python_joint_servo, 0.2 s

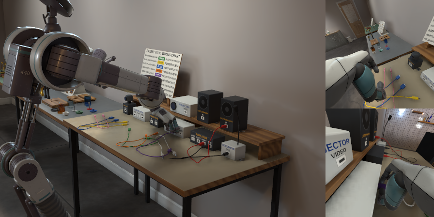R joints 86 -3 -101 54 -133 103 -13, 798 56 821, 37 -10 -92, -12 -99 6, 5, tips 18 40 132, 26 75 137, 9 56 78. L joints 125 78 -122 123 -129 95 -37, 570 511 1038, 25 0 -97, 0 -100 0, 20, tips 24 -30 134, 25 -87 135, 8 -54 93. Torso joints 524. Base. Camera -589 -1731 1571, 57 78 -26, 81 -59 0
right.servo_j([1.506, -0.056, -1.768, 0.943, -2.328, 1.799, -0.224])
right.gripper.move(0.005)
right.move_thumb(0.018, 0.040, 0.132)
right.move_index(0.026, 0.075, 0.137)
right.move_middle(0.009, 0.056, 0.078)
left.servo_j([2.174, 1.359, -2.133, 2.152, -2.260, 1.655, -0.652])
left.gripper.move(0.020)
left.move_thumb(0.024, -0.030, 0.134)
left.move_index(0.025, -0.087, 0.135)
left.move_middle(0.008, -0.054, 0.093)
torso.move(0.524)
base.move(0.000, 0.000, 0.000)

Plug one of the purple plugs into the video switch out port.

right.servo_j([1.504, -0.066, -1.771, 0.916, -2.329, 1.786, -0.243])
right.gripper.move(0.000)
right.move_thumb(0.028, 0.065, 0.119)
right.move_index(0.033, 0.048, 0.118)
left.servo_j([2.171, 1.354, -2.134, 2.146, -2.259, 1.652, -0.652])
left.move_middle(0.008, -0.055, 0.093)
